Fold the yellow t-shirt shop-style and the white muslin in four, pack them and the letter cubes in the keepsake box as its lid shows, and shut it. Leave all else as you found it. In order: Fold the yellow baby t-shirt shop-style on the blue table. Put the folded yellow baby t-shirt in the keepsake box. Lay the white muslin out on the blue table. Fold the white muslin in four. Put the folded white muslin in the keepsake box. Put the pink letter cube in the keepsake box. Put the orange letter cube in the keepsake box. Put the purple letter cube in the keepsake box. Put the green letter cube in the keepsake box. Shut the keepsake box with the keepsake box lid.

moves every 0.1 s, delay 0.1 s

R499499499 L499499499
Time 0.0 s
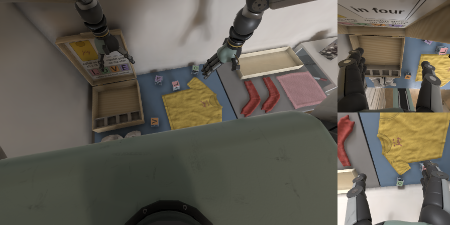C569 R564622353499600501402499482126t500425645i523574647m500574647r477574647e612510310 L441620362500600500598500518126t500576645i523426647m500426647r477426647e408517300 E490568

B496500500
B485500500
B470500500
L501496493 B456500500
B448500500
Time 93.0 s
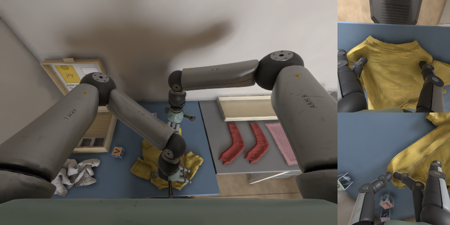C552 R514651343500600500464500407000t500488644i523587641m500506644r477587641e576548319 L505666280500600500400500499122t500570645i523400631m500431646r477400632e451564318 E500552

R518503503500508500500
R518503504500508500500 L500501500
R517503503500508500500
R516504503500508500500
R515506503500508500500 L500500499
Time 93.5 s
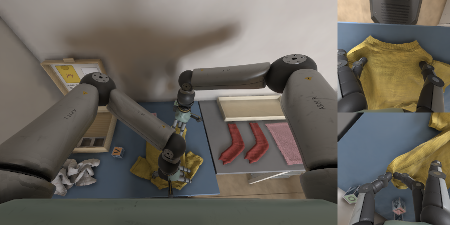C552 R524653346500600500451500413000t500489644i523587641m500506644r477587641e584550318 L505666280500600500400500499122t500570645i523400631m500431646r477400632e451564318 E500552

R514506503500508500500
R511508503500507499500
R510510503500506499500
R509513502500506500500t500510496 L499501499
R508516502501506500500
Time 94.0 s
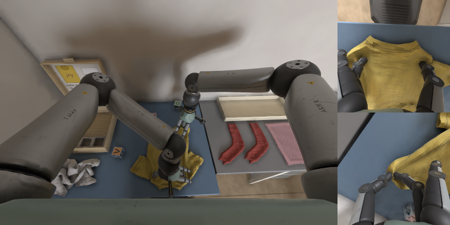C552 R530659348500600500439500420000t500489644i523587641m500506644r477587641e588554317 L505666280500600500400500499122t500570645i523400631m500431646r477400632e451564318 E500552

R506513501501504500500 L500500499
Rt500511496m500487494
hold
hold
R499499500t500511495m500486494
R500499500
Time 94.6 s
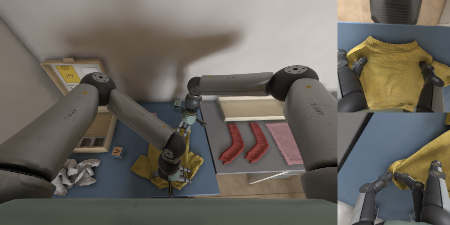C552 R532662348500600500437500423000t500489645i523587641m500506645r477587641e588556317 L505666280500600500400500499122t500570645i523400631m500431646r477400632e451564318 E500552

R506498497
R511498496 L499501499
R512498496
R509498496
R505499498 L499500499
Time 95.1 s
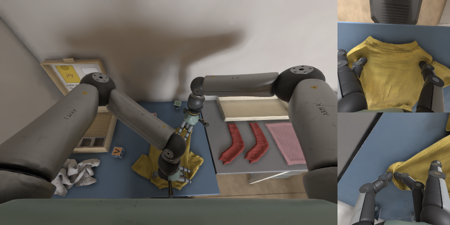C552 R536662347500600500437500423000t500489645i523587641m500506645r477587641e593556315 L504666280500600500400500499122t500570645i523400631m500431646r477400632e451564318 E500552

R501501499
R497503499
R495505499
R496504500
R498501500 L500501499
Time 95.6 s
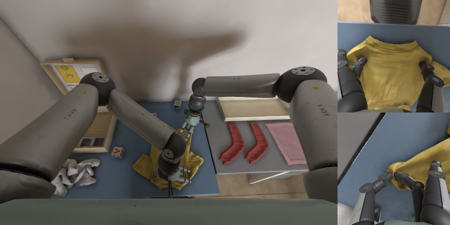C552 R536664347500600500437500423000t500489645i523587641m500506645r477587641e592557315 L505666280500600500400500499122t500570645i523400631m500431646r477400632e451564318 E500552

hold
L499500499
hold
hold
R499499499
hold
hold
R499499499
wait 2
Rt500508496i500504497m500489495r500501499
Rt500498499m500502499r500507495
Rt500486500i500511492m500516501r500509494
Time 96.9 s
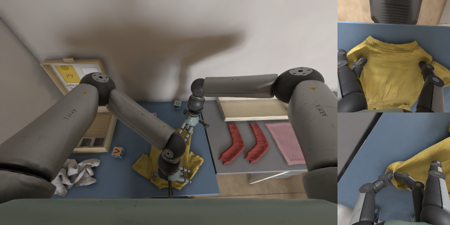C552 R535664347500600500437500423000t500489645i523587641m500506645r477589640e592557315 L505666280500600500400500499122t500570645i523400631m500431646r477400632e451564318 E500552

Rt500482501m500522502r500510493
Rt500483501m500520502r500509493
Rm500511501
Rt500495500i500504496m500504500r500505496
Ri500504496
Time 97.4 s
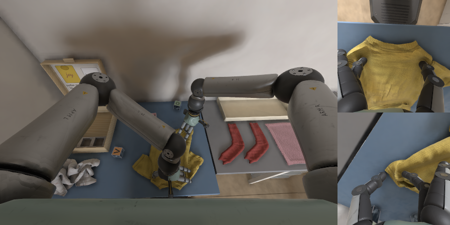C552 R535664347500600500437500423039t500471645i523598634m500528647r477601631e592557315 L505666280500600500400500499122t500570645i523400631m500431646r477400632e451564318 E500552

hold
Rr500502498
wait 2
R500488500 L500489499
R501477501i500504496e502484500 L500478499r500498498
R502476500500498500500 L499477500i500499499r500497497e502474502
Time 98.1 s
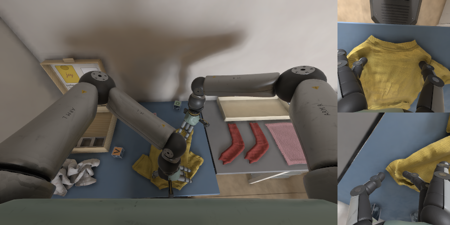C553 R536658348500600501437500422040t500470645i523597634m500528647r477601631e593554315 L505661280500600500400500499121t500570645i523400631m500431647r477400632e451561319 E500552

R503482498499495500500 L498481500t500499500i500498498m500502500e504469502
R503485499499494500500 L496484500i500498498m500502501e499478501
R503485499500493500500 L493485501t500496501i500500501m500508502r500498498e491486501
R503487498500492500500 L490486501t500500499i500499499m500501500r500497497e488489501
R503487499500492500500 L487486501t500497499m500503499
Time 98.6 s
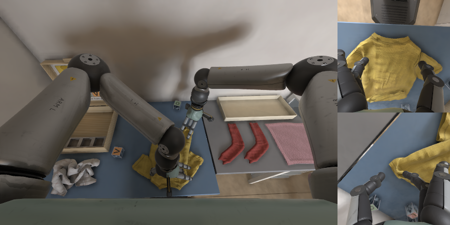C553 R538651348500600500446500416040t500470645i523597634m500528647r477601631e595548314 L502653281500600500400500499114t500567646i523398630m500436648r477401633e449550319 E500552

R504488497500492500500 L484488501t500494499m500505499
R504488497500492500500 L482488502t500491500m500504500
R504489498500492500500 L479488502t500490500m500504500
R505490497500492500500 L477489503t500491500m500506500
R505490497500493500500 L474490504t500493500m500509500
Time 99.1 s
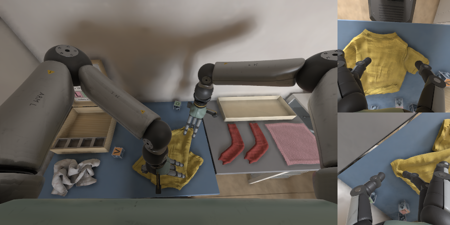C552 R540645347500600500460500408040t500470645i523597634m500528647r477601631e598544313 L492647283500600500400500499098t500557645i523398629m500442647r477401633e437544319 E500552

R505491497500493500500 L472491503t500494500m500511500
R506493496500492500500 L469492503t500494500m500510500
R506494496499492500500 L469494503t500494500m500504500e462491490
R504495497499494500500 L476496503t500493500m500505500
R503497497500496500500 L484497501t500493500m500505500e472509493
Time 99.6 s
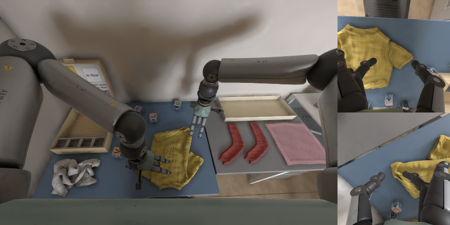C552 R544641346500600499473499404040t500470645i523597634m500528647r477601631e602541311 L476643285500600500400500499079t500550645i523398629m500453647r477401633e419539315 E500552

R503498497500497500500 L488498501500500500500t500494500e466547490
R503498497500498500500 L488500502t500499500m500503500e467555487
R502498498500498500500 L491500501500499501500t500499500m500502500e484530492
R501498498500498500500 Lt500499500
Lt500501500m500502500
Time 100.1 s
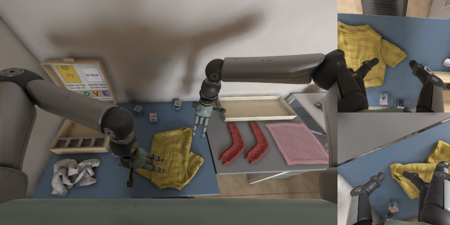C552 R545641345500600499477499403040t500470645i523597634m500528647r477601631e604541310 L472643286500600500400500498071t500546645i523398629m500458647r477401633e407556310 E500552

Lt500496500i500502502m500509499r500498498
Lt500498500i500499500m500500499r500496497
L500500499500501500500t500499500m500501500
R497500491501497500500 L501500500500506500500t500497500m500501501e502495501
R494501482501494500500 L503500501500513500500t500494500m500506501e505488503
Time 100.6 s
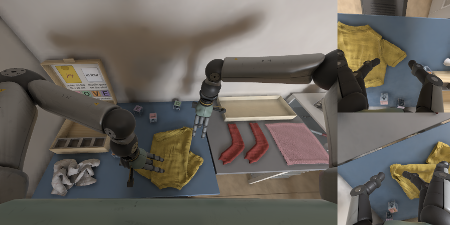C553 R545641343500600500479499402040t500470645i523597634m500528647r477601631e604541310 L472643286500600500400500502065t500544645i523397629m500461647r477398630e408555311 E500552

R493502477500493500500i500504496e500498500 L504500502500517500500t500491500m500510500e506483504
R493502476500493500500e498499501 L504501502500518500500t500489500m500505500e506482503
R492501478500493500500 L504502502500519499500t500490500m500505500e508483502
R492503478500493500500 L504503501500518499500t500495500m500504500e507486502
R492503478500492500500 L504502501500518500500t500499500i500501501m500502500e510485503
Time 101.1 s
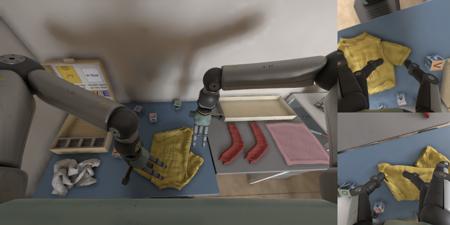C552 R540643331500600500493500400040t500470645i523596635m500528647r477601631e604541310 L474644288500600500407500536045t500532645i523397629m500470647r477398629e412546313 E500552

R493504479500493500500 L503502500500517500500t500495499i500503502m500508498r500502501e509483503
R493504478500493500500 L504502500500518500500t500499500i500501500m500501500r500500499
R493503479500493500500 L504503500500518499500t500495499i500501501m500506499r500501501
R494504479500492500500 L504504499500518499500t500499500i500498499m500498501r500498499
R493504481500492500500 L503503500500518500500
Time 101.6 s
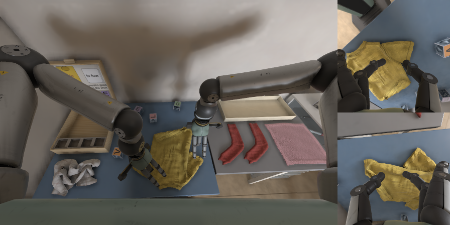C552 R537646320500600500507500400040t500470645i523596635m500528647r477601631e602543311 L477647288500600500424500565036t500529645i523398629m500475646r477398629e416543314 E500552

R493504480500493500500 L504503500500518500500e506499502
R494504481500493500500 L504504499500517500500
R495504481500493500500 L504504499501517500500
R495505481500493500500 L504504499500518499500
R494505481500493500500 L504504499500518499500
